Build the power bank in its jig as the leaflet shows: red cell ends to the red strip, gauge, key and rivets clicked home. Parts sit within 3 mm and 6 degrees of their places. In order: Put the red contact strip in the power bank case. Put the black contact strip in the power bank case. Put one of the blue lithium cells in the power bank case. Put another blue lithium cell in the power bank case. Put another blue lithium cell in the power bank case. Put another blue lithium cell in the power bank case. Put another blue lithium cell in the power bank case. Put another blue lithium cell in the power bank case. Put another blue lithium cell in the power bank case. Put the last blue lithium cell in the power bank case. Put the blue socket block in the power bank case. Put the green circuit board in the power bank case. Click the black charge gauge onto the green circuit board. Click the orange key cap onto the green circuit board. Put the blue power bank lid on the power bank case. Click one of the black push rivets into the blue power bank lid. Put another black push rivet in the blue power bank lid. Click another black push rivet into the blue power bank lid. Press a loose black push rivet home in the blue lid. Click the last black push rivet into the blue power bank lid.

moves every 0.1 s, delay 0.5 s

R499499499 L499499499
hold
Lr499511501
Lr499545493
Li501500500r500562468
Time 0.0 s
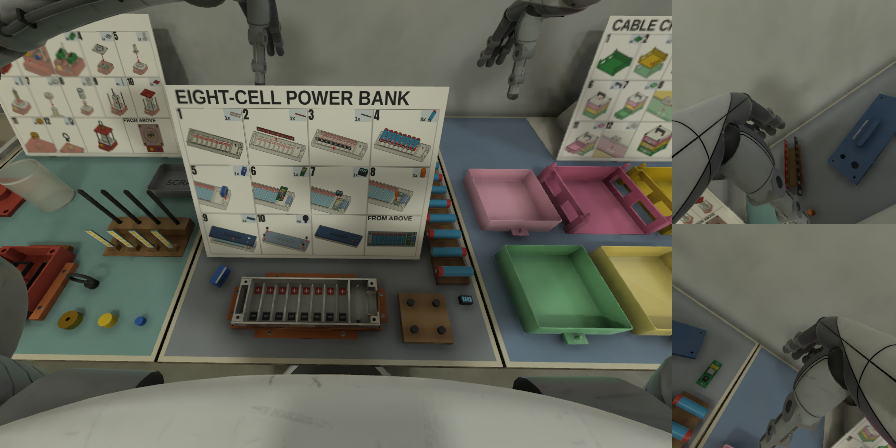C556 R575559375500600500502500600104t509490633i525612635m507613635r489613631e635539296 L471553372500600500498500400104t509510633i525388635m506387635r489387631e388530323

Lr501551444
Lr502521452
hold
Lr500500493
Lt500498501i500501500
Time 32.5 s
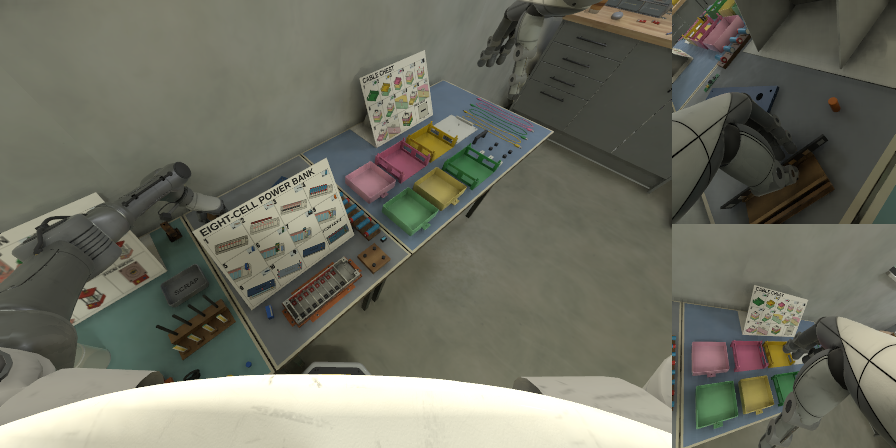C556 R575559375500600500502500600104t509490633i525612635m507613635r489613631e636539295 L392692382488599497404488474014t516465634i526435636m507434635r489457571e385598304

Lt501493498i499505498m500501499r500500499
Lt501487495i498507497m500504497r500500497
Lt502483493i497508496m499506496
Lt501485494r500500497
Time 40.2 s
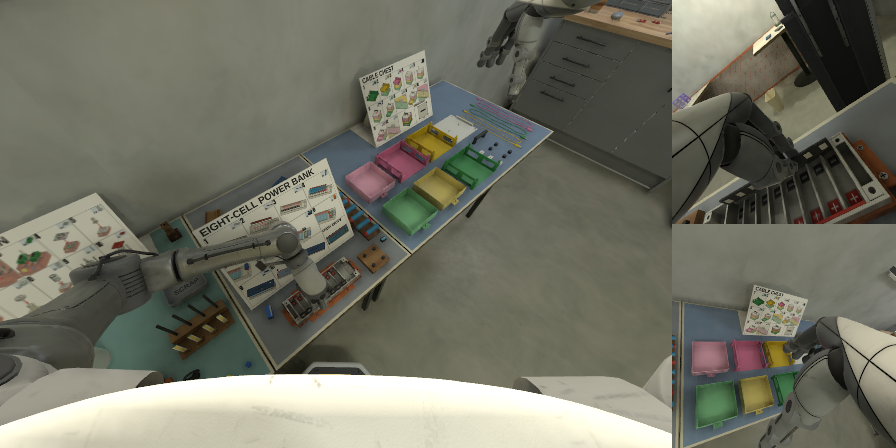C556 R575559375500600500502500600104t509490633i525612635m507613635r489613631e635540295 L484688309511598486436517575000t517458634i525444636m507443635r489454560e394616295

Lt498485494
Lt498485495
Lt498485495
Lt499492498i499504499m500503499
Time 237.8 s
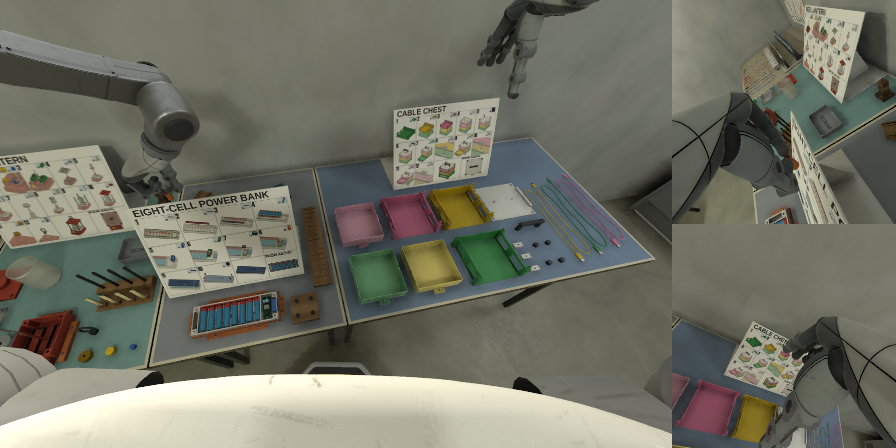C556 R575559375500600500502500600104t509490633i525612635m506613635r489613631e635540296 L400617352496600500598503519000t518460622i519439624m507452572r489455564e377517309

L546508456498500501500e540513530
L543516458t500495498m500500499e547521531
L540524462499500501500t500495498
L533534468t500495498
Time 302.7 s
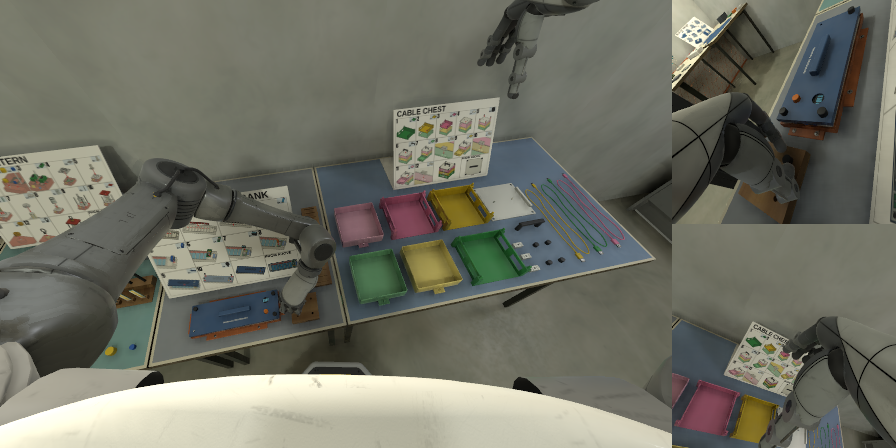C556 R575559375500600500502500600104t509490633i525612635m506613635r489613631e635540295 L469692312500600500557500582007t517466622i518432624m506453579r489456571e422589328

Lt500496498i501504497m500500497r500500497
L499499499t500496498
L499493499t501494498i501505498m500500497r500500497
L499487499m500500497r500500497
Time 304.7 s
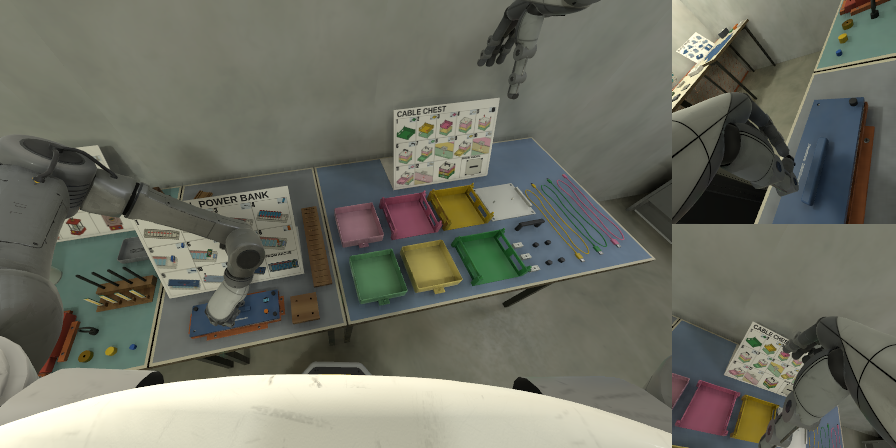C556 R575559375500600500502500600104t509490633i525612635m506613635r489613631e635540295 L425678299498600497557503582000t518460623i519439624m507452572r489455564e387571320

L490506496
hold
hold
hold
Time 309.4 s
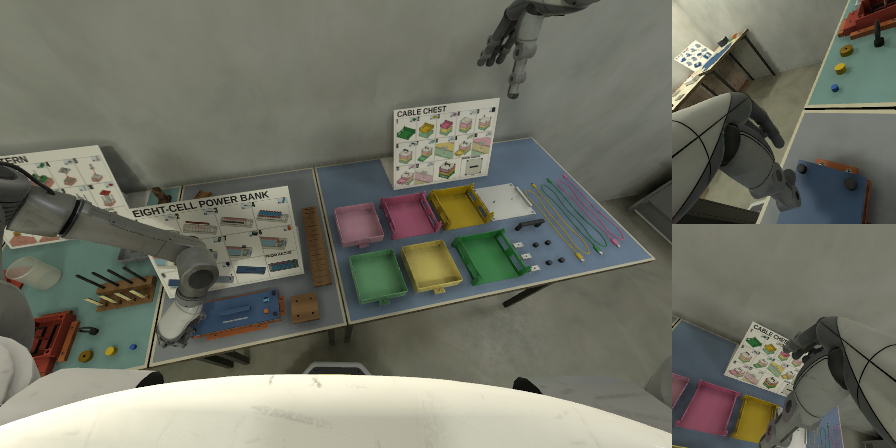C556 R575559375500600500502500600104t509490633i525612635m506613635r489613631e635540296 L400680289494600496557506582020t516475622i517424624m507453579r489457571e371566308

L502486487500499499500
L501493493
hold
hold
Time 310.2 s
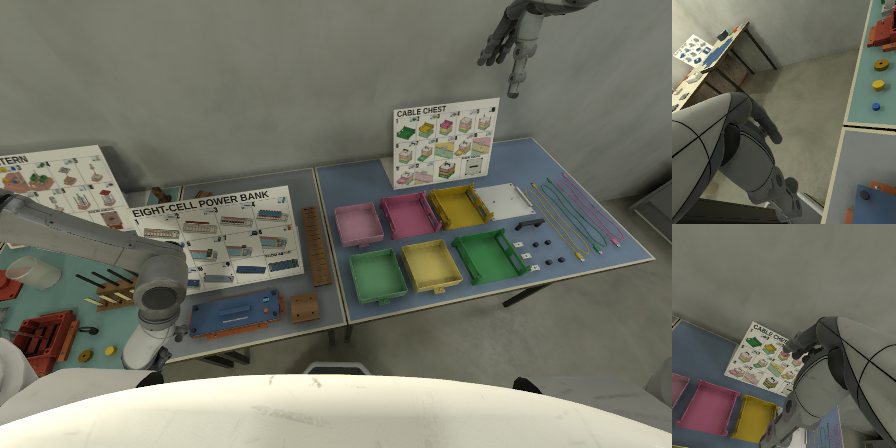C555 R575559375500600500502500600104t509490633i525612635m506613635r489613631e635540296 L403660274500600500557500582030t514482623i516417624m507453580r489457571e362552300

hold
hold
hold
hold
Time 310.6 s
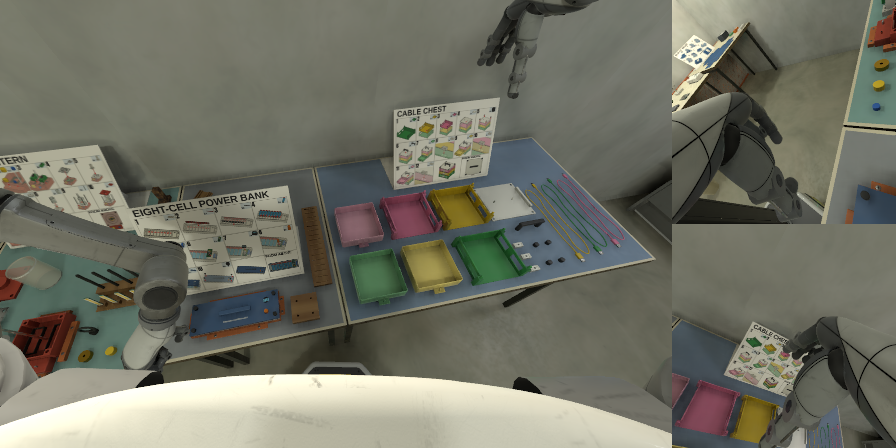C555 R575559375500600500502500600104t509490633i525612635m506613635r489613631e635540296 L403660274500600500557500582030t514482623i516417624m507453580r489457571e362552300

hold
hold
hold
hold
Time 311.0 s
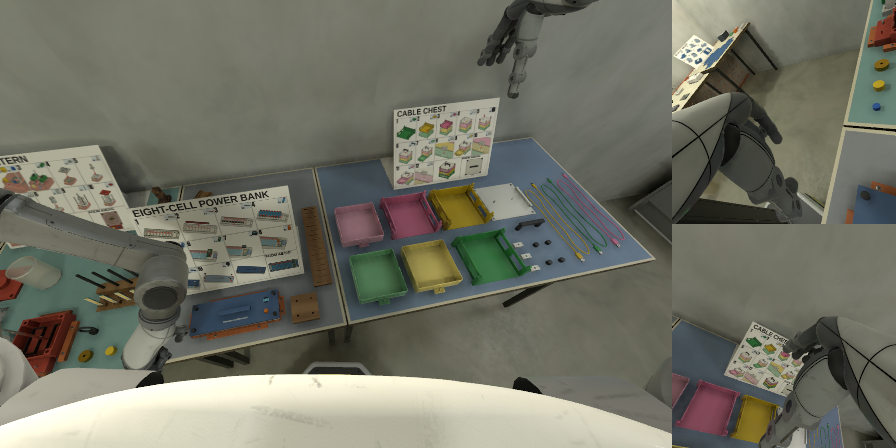C555 R575559375500600500502500600104t509490633i525612635m506613635r489613631e635540296 L403661274500600500557500582030t514482623i516417624m507453580r489457571e362552300

done
